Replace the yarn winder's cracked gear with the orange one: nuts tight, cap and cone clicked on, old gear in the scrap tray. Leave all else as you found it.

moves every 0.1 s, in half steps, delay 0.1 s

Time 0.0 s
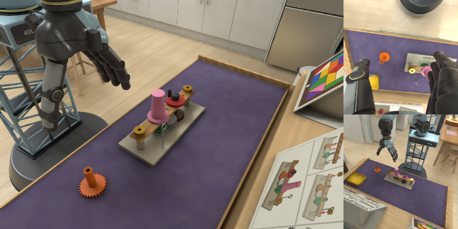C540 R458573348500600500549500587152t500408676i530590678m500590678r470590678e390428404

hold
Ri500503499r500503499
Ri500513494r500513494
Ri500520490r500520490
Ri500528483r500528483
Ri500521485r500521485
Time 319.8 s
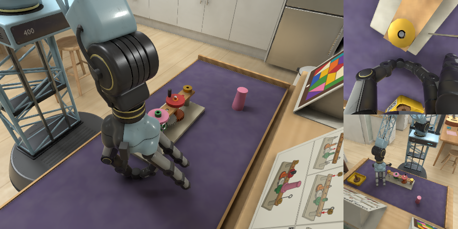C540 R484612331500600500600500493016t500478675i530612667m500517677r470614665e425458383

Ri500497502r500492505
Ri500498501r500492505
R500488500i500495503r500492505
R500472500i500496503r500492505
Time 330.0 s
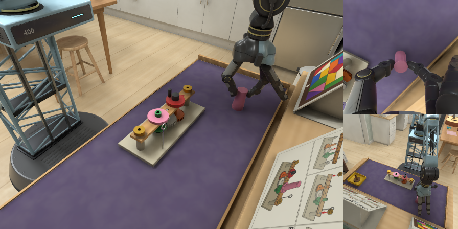C540 R561601400500600500600500493025t500475675i530623659m500523678r470620661e465469422

Rt500521492i500491507m500469486r500492506
Ri500492506r500492506
Ri500492505m500468486r500494504
Ri500492505r500494504
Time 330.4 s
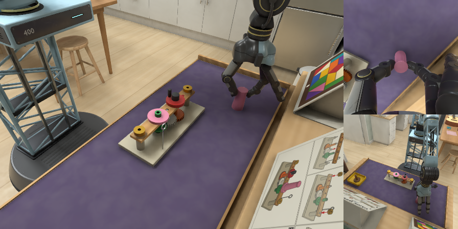C540 R561601400500600500600500493024t500476675i530610668m500523677r470611668e465469422

Ri500493504m500469486r500495503
R500496500i500493504r500495503
R495484497
R489470494i500495503r500495502
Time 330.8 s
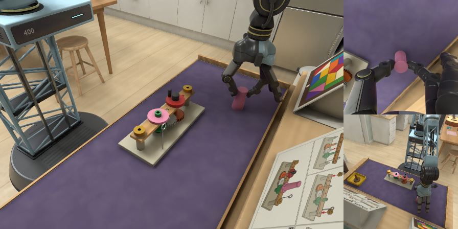C540 R561601400500600500600500493024t500476675i530603673m500523677r470606671e465469422

R464454482
R442446470i500497501r500496502e448444483
R422444459i500499500r500494503
R415446456
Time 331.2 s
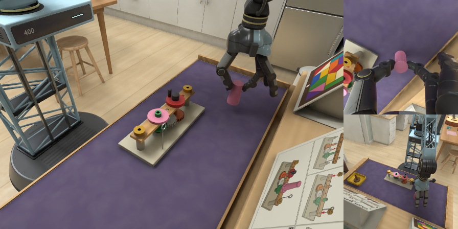C540 R550590394501600499600499493024t500476675i530598675m500523677r470600674e455458419

R410452453i500497501
R408454451500500500500
R406458450
R406460452
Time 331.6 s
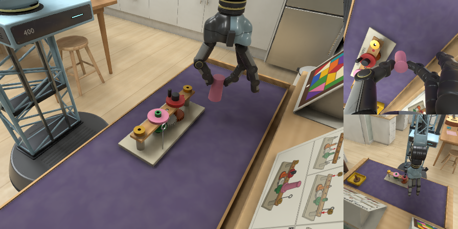C540 R531580384502600499600498493024t500476675i530595676m500523677r470596676e440445417

R404466452
R404470450500500500500
R403474448
R404480450
